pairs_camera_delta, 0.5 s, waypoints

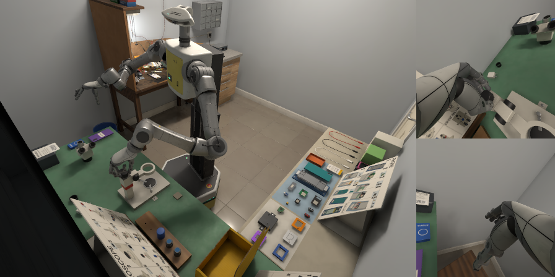R -770 -242 1425, -37 82 44, -92 -24 -32, 104, tips 9 -10 133, 25 112 135, 6 113 135, -11 113 131. L -376 150 1000, -6 78 62, 92 -20 34, 24, tips 15 -30 134, 26 -69 135, 6 -72 135, -11 -44 67. Base. Camera 956, 7 -78 -62

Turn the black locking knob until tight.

R: position x=+0 y=+0 z=+0 rotation rx=+0.1 ry=+0.0 rz=+0.0 thumb thumb_x=+0 thumb_y=+0 thumb_z=+0 index index_x=+0 index_y=+0 index_z=+0 middle middle_x=+0 middle_y=+0 middle_z=+0 ring ring_x=+0 ring_y=+0 ring_z=+0 | L: position x=+0 y=+1 z=+0 rotation rx=-3.2 ry=+43.0 rz=+34.8 grip=-15 thumb thumb_x=+1 thumb_y=-15 thumb_z=-4 index index_x=-1 index_y=+5 index_z=-1 middle middle_x=+0 middle_y=+7 middle_z=-2 ring ring_x=+0 ring_y=-1 ring_z=-5 | base forward=+0 left=+0 turn_left=+0.0
